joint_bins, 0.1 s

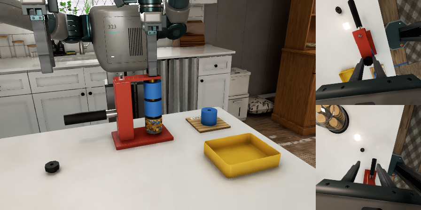R joints 110 39 -89 89 105 -103 -43, 632 -242 271, 0 0 -100, -100 -9 0, 64. L joints 145 0 -147 100 -23 52 128, 560 34 223, 0 0 -100, -100 8 0, 32. Torso joints 727. Base. Camera 1287 -101 388, -92 19 -35, 21 98 -2

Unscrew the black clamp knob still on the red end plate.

128 128 128 128 128 128 128 127 128 128 128 128 128 128 128 0 128 128 128 128
